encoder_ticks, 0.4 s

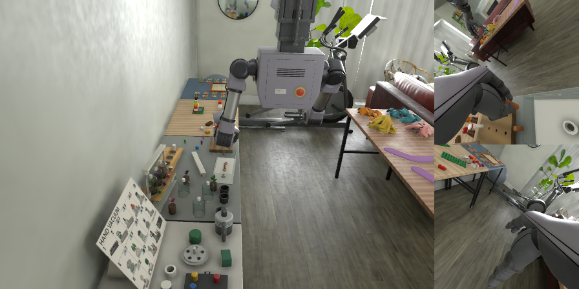R joints 24 -3 76 -3 -62 1, 619 -250 203, 0 0 -100, 100 0 0, 96, tips 15 -12 123, 26 105 124, 5 106 125, -16 106 122, -40 102 103. L joints -19 11 116 36 -66 -63, 348 248 133, 18 11 -98, -50 87 0, 4, tips 15 -36 124, 21 -56 125, 5 -54 125, -11 -40 62, -27 -38 56. Torso joints 688. Base. Camera -1537 257 1092, 89 4 -46, 5 -100 1
2316,2018,2910,2016,1338,2056,96,15,-12,123,26,105,124,5,106,125,-16,106,122,-40,102,103,1827,2173,3364,2460,1291,1326,4,15,-36,124,21,-56,125,5,-54,125,-11,-40,62,-27,-38,56,688,0,0,2048

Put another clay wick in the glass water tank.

2316,2018,2909,2015,1339,2057,96,15,-12,123,26,105,124,5,106,125,-16,106,122,-40,102,103,1664,2109,3380,2220,1528,1634,0,16,-49,120,20,-49,122,5,-48,122,-11,-41,58,-27,-39,53,688,0,0,2048
